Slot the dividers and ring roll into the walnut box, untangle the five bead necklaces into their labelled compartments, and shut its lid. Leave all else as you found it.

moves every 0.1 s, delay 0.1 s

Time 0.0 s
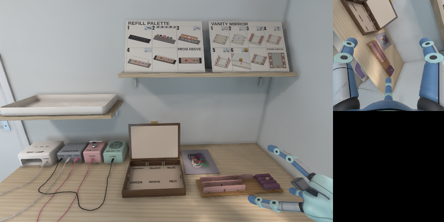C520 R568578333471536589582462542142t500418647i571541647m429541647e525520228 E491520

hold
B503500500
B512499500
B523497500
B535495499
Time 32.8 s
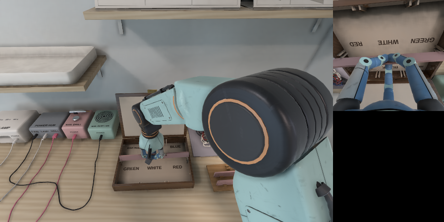C539 R484640347502600506415499553000t500493645i506501645m491506647e524530284 E492539

R498501500500500501500
R500502500500500502500
R501502500500500502500
R502502500
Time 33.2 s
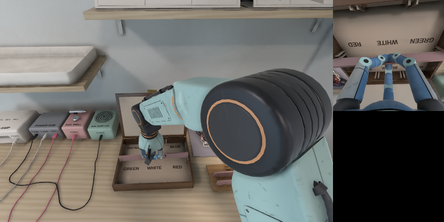C539 R483640348501600506415498553000t500493645i506501645m491506647e524531285 E492540

R501501499500500501500
R501501499
R501501500
R500502502500499500500
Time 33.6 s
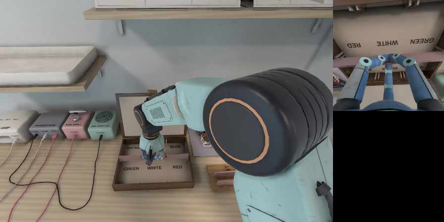C539 R484641347499600506415496553000t500493645i506501645m491506647e525530284 E492540

R500502501
R500501499500501500500
R500501499
hold
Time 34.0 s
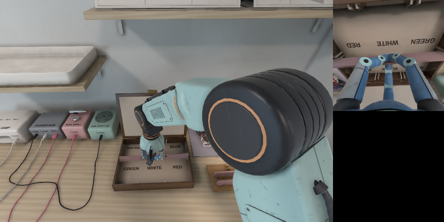C539 R484642348499600506415496553000t500493645i506501645m491506647e525531285 E492540

hold
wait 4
R500501500
R500502500
R500505500
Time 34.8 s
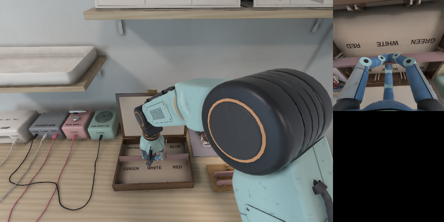C539 R484642347499600506415496553000t500493645i506501645m491506647e524531285 E492539

R500508500
R500508500
R500507500
R500507499
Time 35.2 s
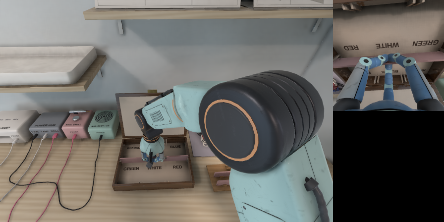C539 R484645347500600506415496553000t500493645i506501645m491506647e524532286 E492540

R500507499500500501500
R500506500
R500504500
R500502500
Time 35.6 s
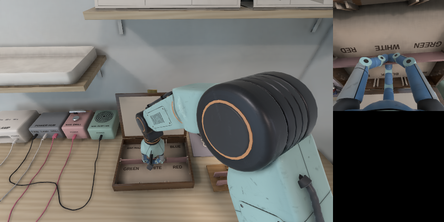C539 R484648347499600506415496553000t500493645i506501645m491506647e523533287 E492539

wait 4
Rt500512493i484492489m518489488
Rt500499500i499500500m501500500
Rt500498500i502501500m498501500
Rt500496500i503502500m497502500
Rt500495500i506504500m496502499
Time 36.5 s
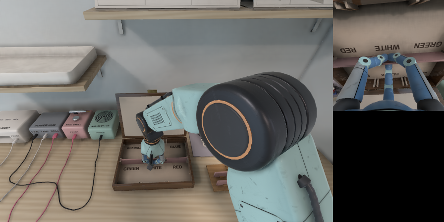C539 R484648347499600506415496553004t500490646i507501646m489507648e523533287 E492539

Rt500495500i506505501m496502499
Rt500496501i505505501m498501500
Rm499500500
Rm500499500
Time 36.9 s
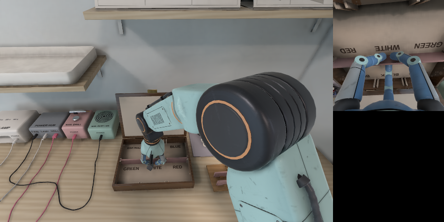C539 R484648347499600506415496553015t500485646i513506646m485509647e523533287 E492539

hold
hold
R500490500503499499500
R503479499506499497500t500495500i504503500m496502500
R511472499509499495500
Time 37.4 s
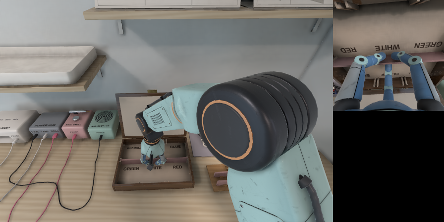C540 R484647347499600508415495552017t500484647i514508646m485508647e524532286 E492539

R521471501512499492500
R533477501514499491500t500498500
R542486501515499491500
R548491501514499490500
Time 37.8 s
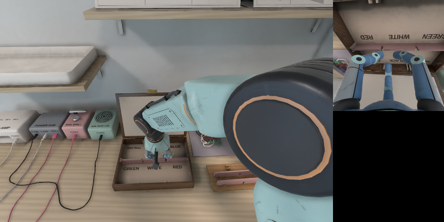C539 R493635348509596525414495550026t500479647i518510646m481510647e529524276 E492540

R550493500512499491500
R551495497508500492500
R552496493504500494500
R551497490499500496500
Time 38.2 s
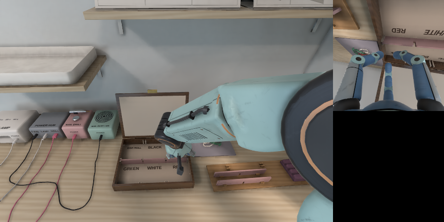C539 R515632348520589541412497548027t500478647i518511646m481510647e537518268 E492540

R552498487494500497500
R550499484490500498500
R549499482487500500500
R549500481485501501500
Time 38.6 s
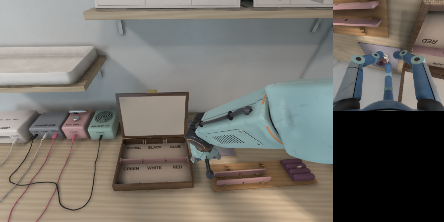C539 R537631342523591535412504547027t500478647i518511646m481510647e544515261 E492539

R547501482485501501500
R537504486486501500500
R526508490487501500500
R514509495489500500500
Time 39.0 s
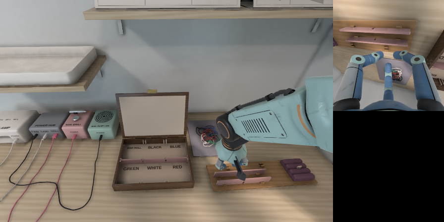C539 R557632334521597515412512546027t500478647i518511646m481510647e547514260 E492540

R505509499492500500500
R501507500495500500500
R500505500497500500500
hold
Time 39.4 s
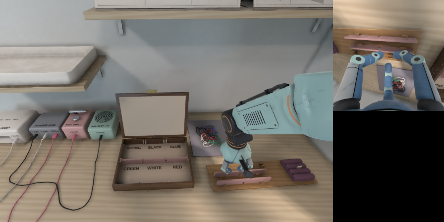C539 R560635332521598503412517544027t500478647i518511646m481510647e547517266 E492540

hold
hold
hold
hold
R500510500
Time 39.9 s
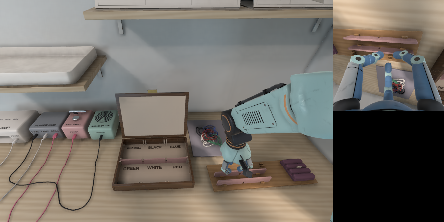C539 R560636333521598502412518544027t500478647i518511646m481510647e547517267 E492539

R501519500
R501521500
R500518500
R500513499
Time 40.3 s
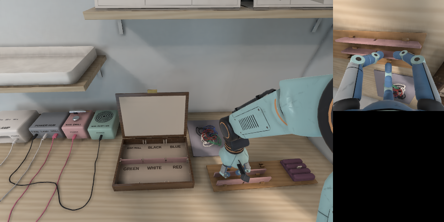C539 R561643333521598501412518544027t500478647i518511646m481510647e547519272 E492540

R500508499
R500505500
hold
hold
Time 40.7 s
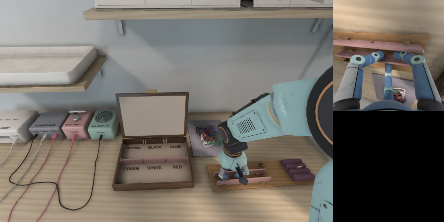C539 R560647332521598501412518544027t500478647i518511646m481510647e547520275 E492539

Rt500505500i496498500m505498500
hold
Rt500505500i496498500m505498500
Rt500505500i496497500m505497500
Rt500505500i496497500m505497500
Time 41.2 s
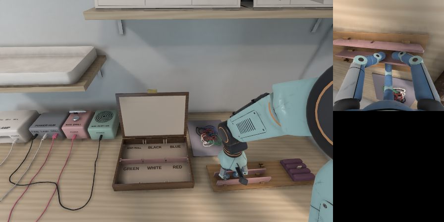C539 R560647332521598502412518544018t500483647i515509646m485509647e547520275 E492539

Rt500505500i496497500m505497500
Rt500505500i495498500m505497500
Rt500500499i495498500m501499500
Ri495498500
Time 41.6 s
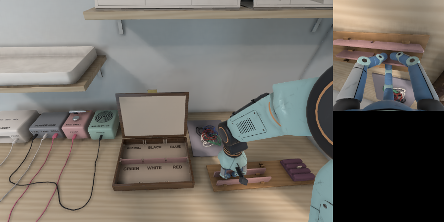C539 R560647332521598502412518544008t500488647i511506647m489506648e547520275 E492539

R500500500t500499499i494497499m501499498
Rt500504498i493497496m508495495
Rt500514493i481490487m521488487
Rt500523486i472486476m531483476
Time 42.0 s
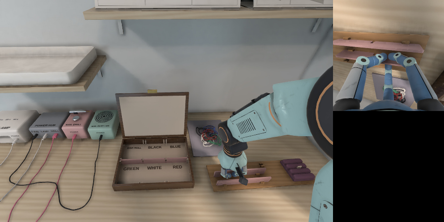C539 R560647332521598502412518544006t500488646i508503647m489506647e547520275 E492539

Rm531483475
Rt500515491i479491484m525486482
Rm524486483
hold
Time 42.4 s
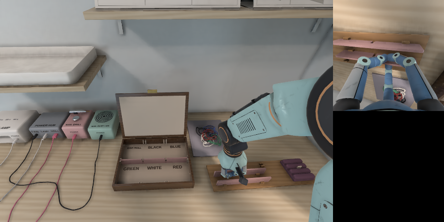C539 R560647332521598502412518544001t500492645i506501645m491506647e547520275 E492539

hold
R500490500
R499479500
R495470500500497500500
R491466501500493500500
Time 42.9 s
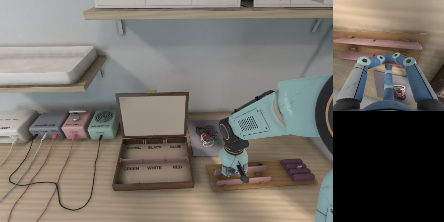C539 R560642332521598502412518544001t500492645i506500645m491506647e547519271 E492540

R484475502500489500500
R478488502500485500500t500517489i476489481m527484479
R475496503500483500500t500516490i477490483m525484481
R475498503500482500500t500515492i479491485m524485483
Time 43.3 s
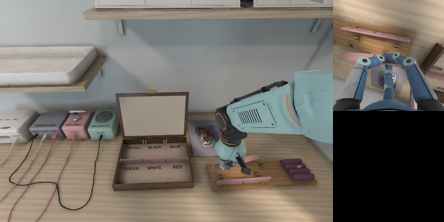C539 R554632333520598505406518529001t500492645i506500645m491506647e546515263 E492539

R474498502500482500500
R474498502500483500500t500515491
R475499503500483500500
R475499503500482501500
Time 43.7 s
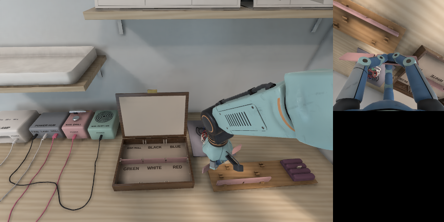C539 R542631334519598511402518503001t500491645i506500645m491506647e545515262 E492539

R475499502500482501500
R475499502500482500500
R475500502500483500500
R475501503500483500500
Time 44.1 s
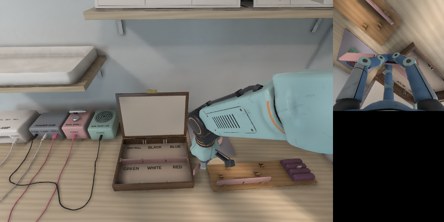C539 R531630336515598515405519476001t500492645i506500645m491506647e543515262 E492539

R475501503500483501500
R476501502500483501500
R476501502500482500500
R475501503500482500500
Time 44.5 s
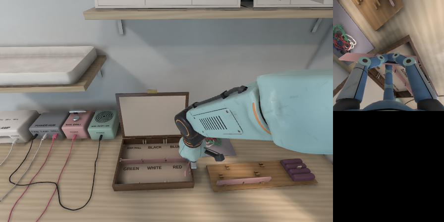C539 R520631337511598518414518453001t500492645i506500645m491506647e541516264 E492540

R475502503500483501500
R475502502499483501500
R475502502500482500500
R476502503500483500500
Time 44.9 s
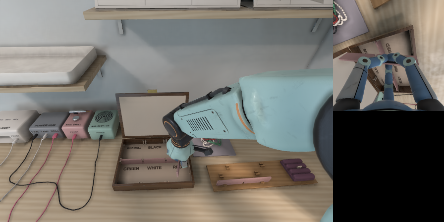C539 R509631338505598520430518431001t500492645i506500645m492506647e539517266 E492540

R479502502500485500500
R482503502500487501500
R487506501500490501500
R492508501500494500500
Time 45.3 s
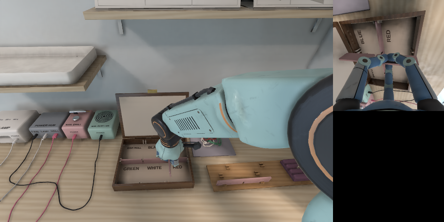C539 R499632339501598521448518417001t500492645i506500645m492506647e536518268 E492540

R496508501500497500500
R498507500
hold
R500501500
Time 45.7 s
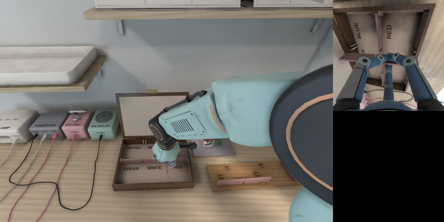C539 R497636339500598521453518414001t500492645i506500645m492506647e534520271 E492540

hold
hold
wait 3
R501502499500502503500
R502503498499505505500
